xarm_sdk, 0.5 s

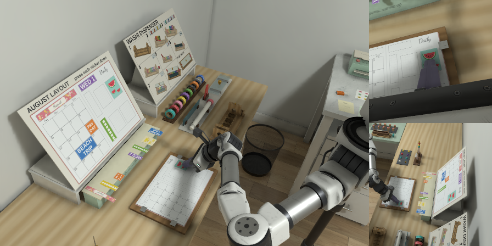R 692 -165 32, 61 -20 -77, -30 -95 0, 0. Camera 645 632 908, 6 -76 -65, -99 -14 7
arm.set_servo_cartesian([692.1, -165.5, 31.6, 179.8, -39.7, -17.6])
arm.set_gripper_position(0)

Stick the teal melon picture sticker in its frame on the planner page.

arm.set_servo_cartesian([690.4, -170.3, 36.7, 179.7, -39.7, -17.5])
arm.set_gripper_position(3)
